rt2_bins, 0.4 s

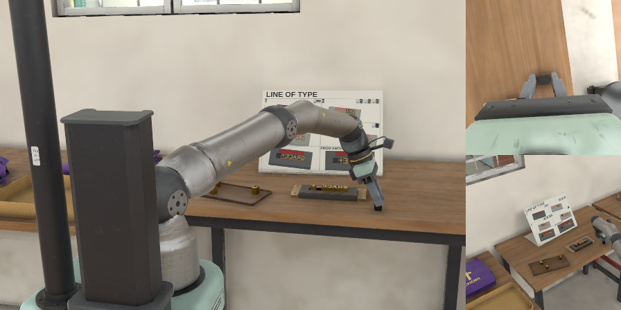R 697 -400 33, -3 -41 -91, -100 8 0, 32. Base. Camera -883 -385 608, 93 24 -27, 24 -97 -3

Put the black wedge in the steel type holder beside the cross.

0 128 128 130 128 128 128 255 128 128 128
